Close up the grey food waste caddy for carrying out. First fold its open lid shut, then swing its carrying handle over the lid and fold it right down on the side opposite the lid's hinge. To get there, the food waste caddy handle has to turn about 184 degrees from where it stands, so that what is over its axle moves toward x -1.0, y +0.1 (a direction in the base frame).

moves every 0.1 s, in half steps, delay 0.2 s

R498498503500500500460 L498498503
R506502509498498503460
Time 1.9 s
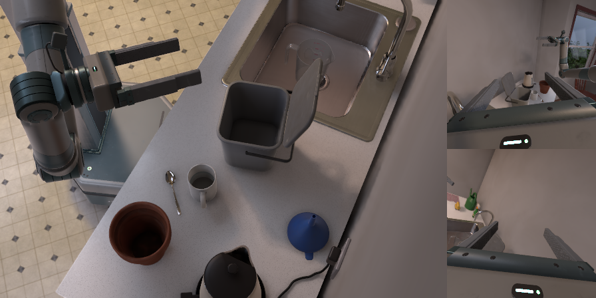C562 R482688391594507533532458415128e402765383 L511719536508507401402482491128e481790633

R520510517491498508460
R543522530484496515460
R564536541475492524500
R582550551469490532500
R591560556466488535500
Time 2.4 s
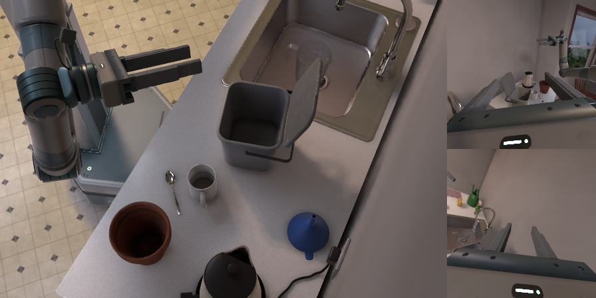C562 R486690393593513534536455418054e402763382 L511719536508507401402482491128e481790633

R588564553466490535500e492402474
R580566547468490533500e509410482
R573562542469492532500e534424491
R573564542469490532500e570444503
R575566544468490533500e605464516
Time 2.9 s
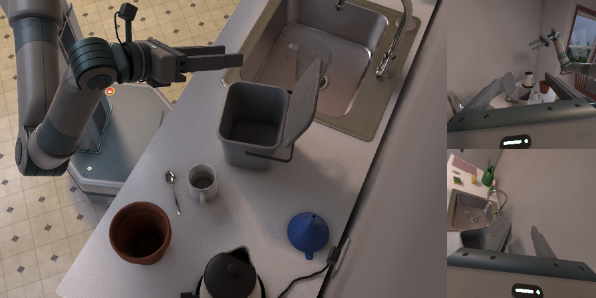C562 R503702403585540535552449432054e399747377 L511719536508507401402482491128e481790633

R580570547466490535500
R583572550464490535500
R584574551462488537500
R583576552462488537500e632472551
R582578551461488538500e617460550
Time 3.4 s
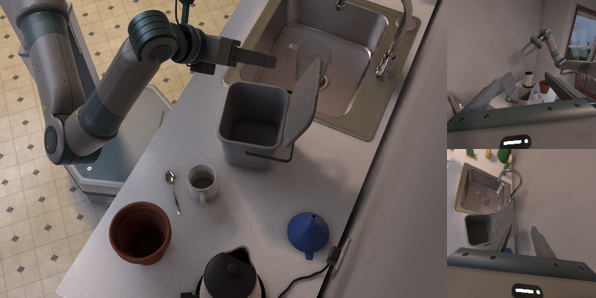C562 R519716411570565528568450447054e417739380 L511719536508507401402482491128e481790633

R581578548461488538500e603446550
R578580546461488538500e596434549
R578580543462488537500e594434555 Le505502496
R573582540462490537500e593440562 Le504504495
R570578537465490534500e591448568
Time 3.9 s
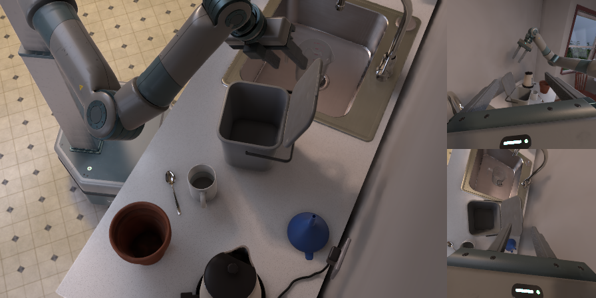C562 R535732421548586515584459465054e440730389 L511719536508507401402482491128e480790633

R557566530468492529500e579452564
R542552524476494522500e562466554
R525530514485496514500
hold
hold
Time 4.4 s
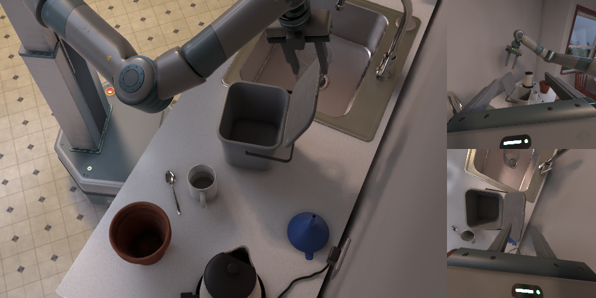C562 R548746427529596498593471478054e455720400 L511720536508507401402482491128e481790633

hold
hold
hold
hold
R498498503
R496498505
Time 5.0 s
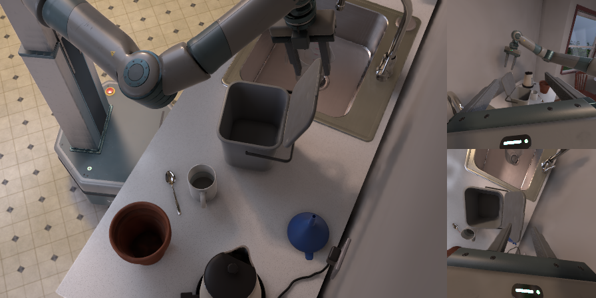C562 R549747427527596496594473479054e458719403 L511719536508507401402482491128e481790633

R494496505
hold
R495496504
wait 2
R502516504
R505536504
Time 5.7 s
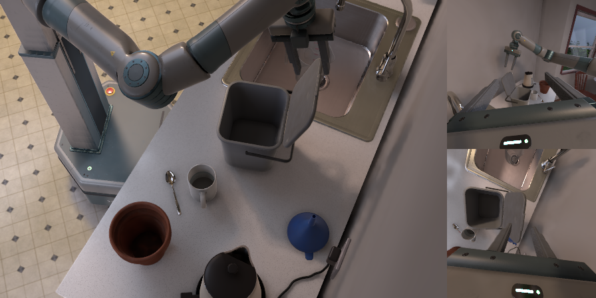C562 R548747427527596496594473479054e458719403 L511719536508507401402482491128e481790633

R512560504498498499500
R516576502
R517582500
R516584499500500500500
R510574500
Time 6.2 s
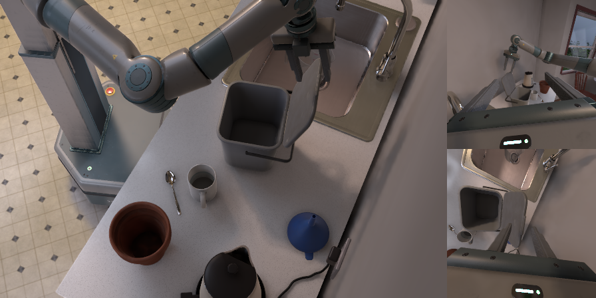C562 R551756428527596496594472480054e458723402 L511719536508507401402482491128e481790633

R499562502
R480534507
R460506510
R443482512
R431470516
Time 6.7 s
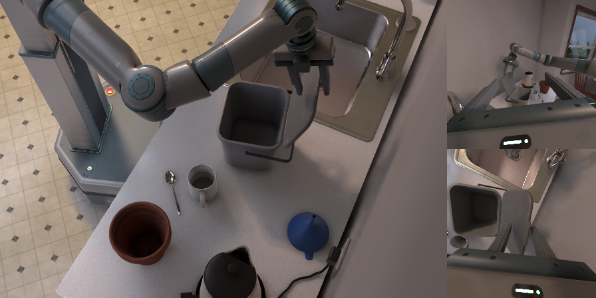C562 R551769428527596496594472480054e457730402 L511720536508507401402482491128e481790633

R418468519
R409472522500500497500
R400486523499500492500
R393502522496500485500
R393520522496500482500
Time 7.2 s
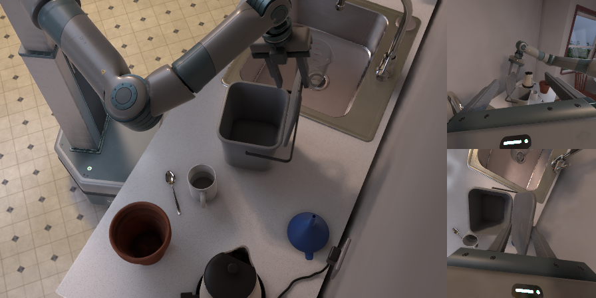C562 R538764431529596495594471480054e449729395 L511719536508507401402482491128e481790633

R393534522496500479500
R400548523497500480500
R409556522496500482500
R427552518498498486500
R446544515498498489500
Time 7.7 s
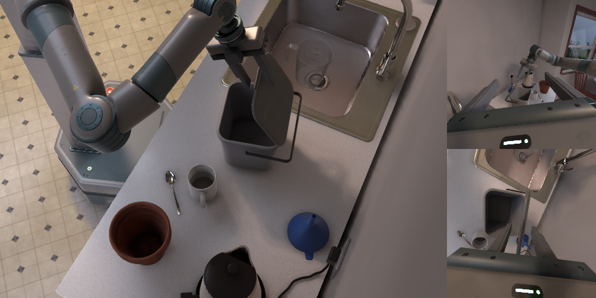C562 R518769435541591493589458481054e432733385 L511719536508507401402482491128e481790633

R467528510
hold
hold
hold
hold
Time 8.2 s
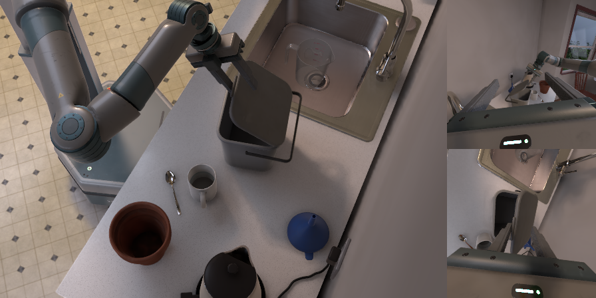C562 R510776436547588492586453482054e422736381 L511719536508507401402482491128e481790633

hold
R485514504500500497492
R472532507498500496500
R460554510498500493500
R454566511
R457572510
